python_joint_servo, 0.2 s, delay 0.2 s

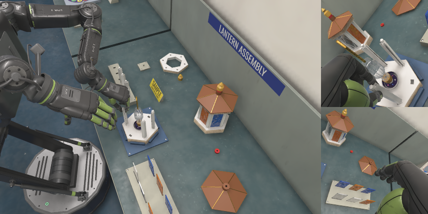R joints 1 127 22 122 107 -59 46, 398 -285 1201, 0 0 -100, 100 0 0, 96, tips 15 -12 123, 21 106 124, 4 106 125, -13 107 122, -28 104 102. L joints 80 16 -100 110 35 -80 92, 449 -41 910, 6 -3 -100, -98 18 -7, 0, tips 15 -40 123, 16 -58 125, 6 -45 63, -10 -43 56, -22 -42 51. Torso joints 444. Base. Camera 546 -664 1731, 6 60 -80, 100 -10 0
right.servo_j([0.019, 2.209, 0.386, 2.135, 1.864, -1.036, 0.804])
right.gripper.move(0.096)
right.move_thumb(0.015, -0.012, 0.123)
right.move_index(0.021, 0.106, 0.124)
right.move_middle(0.004, 0.106, 0.125)
right.move_ring(-0.013, 0.107, 0.122)
right.move_little(-0.028, 0.104, 0.102)
left.servo_j([1.396, 0.279, -1.741, 1.913, 0.615, -1.395, 1.614])
left.gripper.move(0.000)
left.move_thumb(0.015, -0.040, 0.123)
left.move_index(0.016, -0.058, 0.125)
left.move_middle(0.006, -0.045, 0.063)
left.move_ring(-0.010, -0.043, 0.056)
left.move_little(-0.022, -0.042, 0.051)
torso.move(0.444)
base.move(0.000, 0.000, 0.000)

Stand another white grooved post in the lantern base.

right.servo_j([0.020, 2.210, 0.388, 2.134, 1.866, -1.037, 0.804])
left.servo_j([1.398, 0.283, -1.736, 1.920, 0.633, -1.403, 1.606])
left.move_thumb(0.015, -0.038, 0.123)
left.move_index(0.016, -0.060, 0.125)
left.move_ring(-0.010, -0.043, 0.055)
